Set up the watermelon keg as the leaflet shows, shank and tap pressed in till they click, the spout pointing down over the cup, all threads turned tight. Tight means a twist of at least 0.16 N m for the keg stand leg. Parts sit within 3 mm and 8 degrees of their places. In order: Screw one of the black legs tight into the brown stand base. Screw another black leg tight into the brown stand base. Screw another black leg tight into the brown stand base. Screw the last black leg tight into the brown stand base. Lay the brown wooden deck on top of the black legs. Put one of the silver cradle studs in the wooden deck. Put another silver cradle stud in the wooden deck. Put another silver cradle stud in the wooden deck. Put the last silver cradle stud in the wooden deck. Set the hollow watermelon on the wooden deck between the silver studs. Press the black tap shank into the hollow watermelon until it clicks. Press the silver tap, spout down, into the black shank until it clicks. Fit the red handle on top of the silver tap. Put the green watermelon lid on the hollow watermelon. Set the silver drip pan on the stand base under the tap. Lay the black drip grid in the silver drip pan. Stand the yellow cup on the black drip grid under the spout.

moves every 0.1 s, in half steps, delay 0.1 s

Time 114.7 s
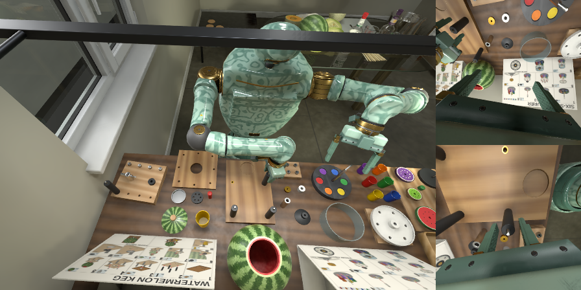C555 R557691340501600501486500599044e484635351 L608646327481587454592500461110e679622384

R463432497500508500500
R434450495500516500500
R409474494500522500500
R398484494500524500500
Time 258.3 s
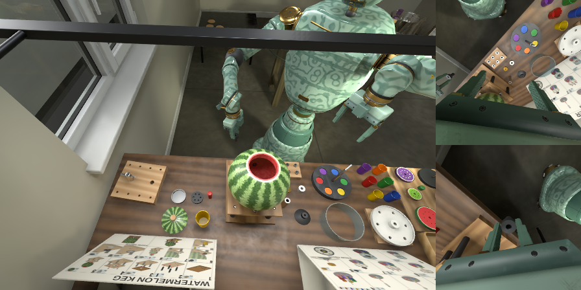C555 R525693393521595478558505581031e522643478 L608633354488599491551498414092e683592349

R532472454462538460500 L398494455484492523500
R532470454463538462500 L398494455482492524500
R531468453458538467500 L397494453482492524500
R528466452453538471500 L395494454483492525500
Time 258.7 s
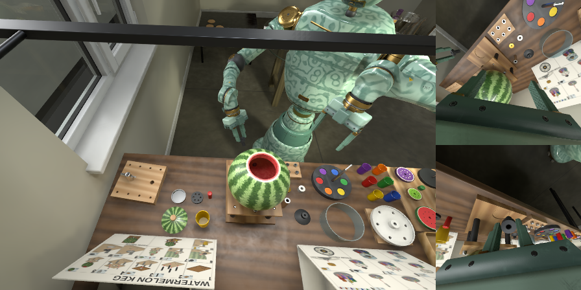C555 R531687383536576446581504559031e528656485 L585632343474594479556497417092e668594349

R525466453449538475500 L398494455483492525500
R525464453447538481500 L398492455482492524500
R522462457447538485500 L398492455482492524500
R520462458445538486500 L398492455483492525500
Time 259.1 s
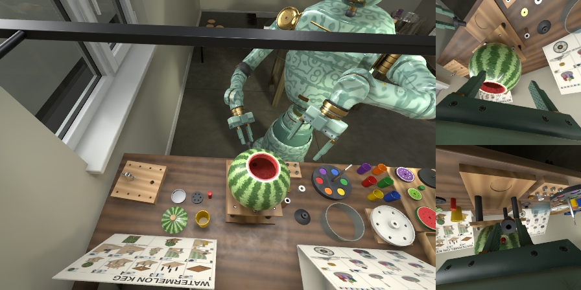C555 R536679373525544414595506531031e543672489 L562631333461585466562497422092e653599352

R519462460446538488500 L402492455484492523500
R517464466450536488500 L410492458483494521500
R511472477463528491500 L430492468486494517500
R508482485475520494500 L454494482491496513500
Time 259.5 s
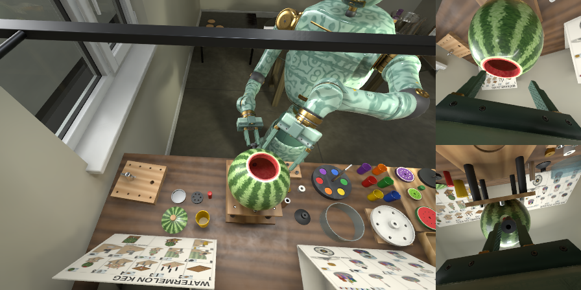C555 R539673365502508400600502503031e564681487 L541630324451575455566499425092e638602358

R507490492488510497500 L478496490
R504496498 L494498496
L500498500
hold
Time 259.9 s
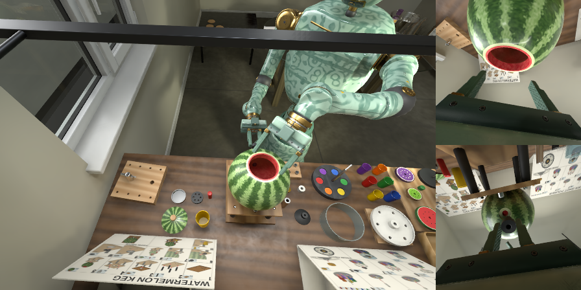C555 R540671364495500400600500495031e568682486 L537629322448571453567500426092e636602359

hold
hold
R503498501
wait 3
R492504488 L498508505
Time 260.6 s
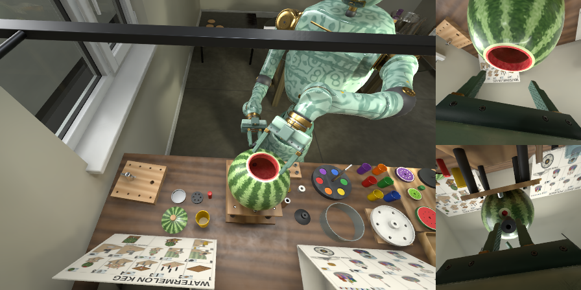C555 R540671364496500400600500496031e568682486 L537629322448571453567500426092e636602359

R485508476499500498500 L493518510
R487506466 L493522508
R493504466 L494522507
R496500473 L498518505
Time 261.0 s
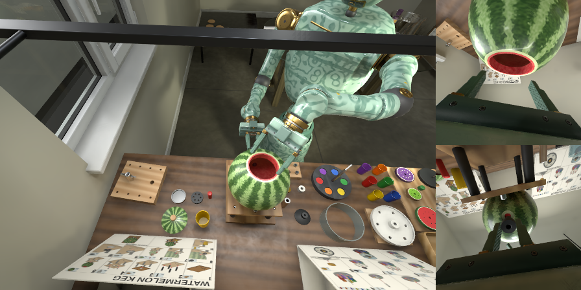C555 R538672358496500400600499496031e565679480 L535633323448571452567500426092e635605360

R499498483 L499514503
R500498487 L500510500
R500500485 L501508502
R500498485 L501506502
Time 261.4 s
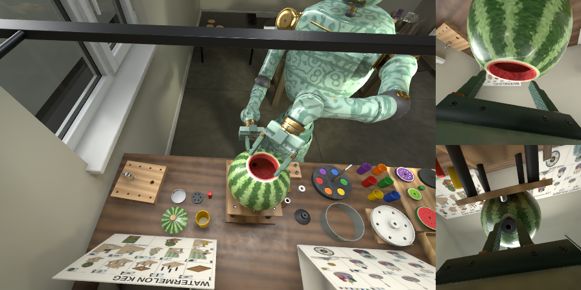C555 R537673354496500400600499496031e564678476 L535636323448571452567500426092e635606360

R500498485
R500500487
R499500489
hold
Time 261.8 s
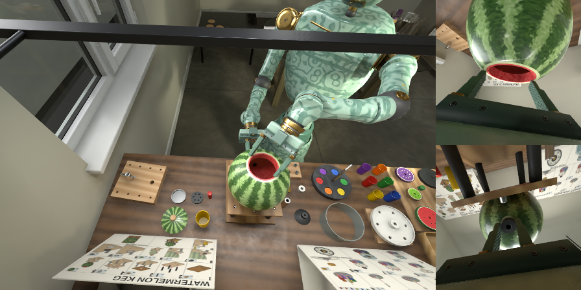C555 R537673350496500400600499496031e564676473 L535637323448571453567500426092e635606360

hold
hold
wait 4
L500506500
L502512499
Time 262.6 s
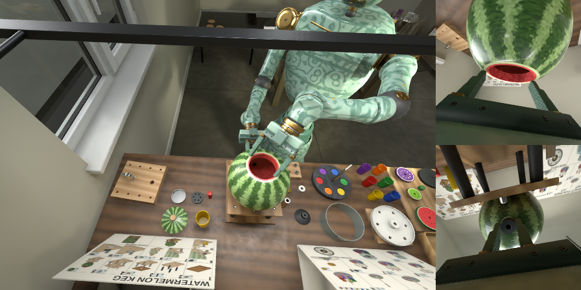C555 R537672350496500400600499496031e564676473 L535637323448571453567500426092e635606360

L501520497500500500500
L501528497
L500532496
L501538493
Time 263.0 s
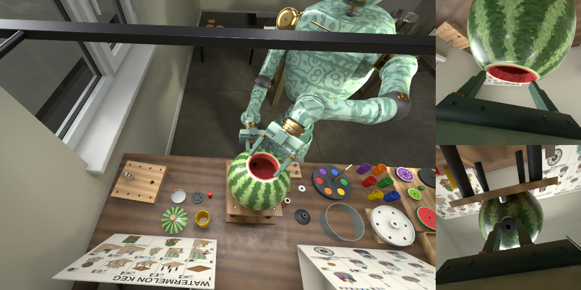C555 R537672350496500400600499496031e564676473 L535637324445569452567502426092e636608359

hold
hold
R496502491
R496502486 L500538496
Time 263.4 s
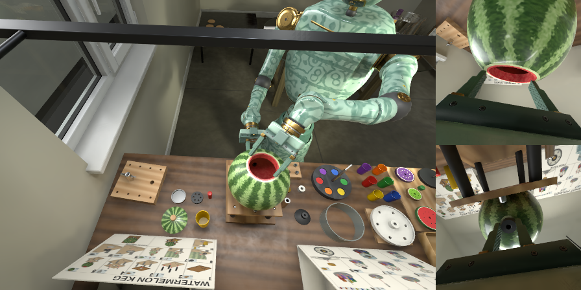C555 R537672350496500400600499496031e563676473 L535637324445568452567502426092e636608359

R498502486
R498502486
R496502486
R496500482
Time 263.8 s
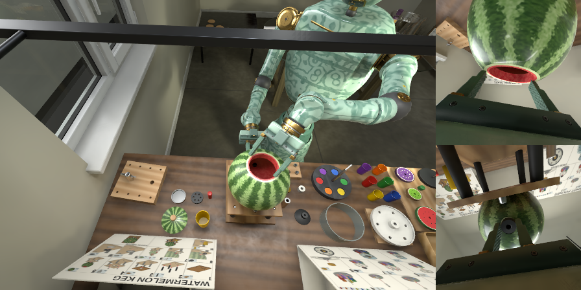C555 R537672349496500400600499496031e563675471 L535637324445568452567502426092e636608359

R495500480
R495500480
hold
hold
R497500488
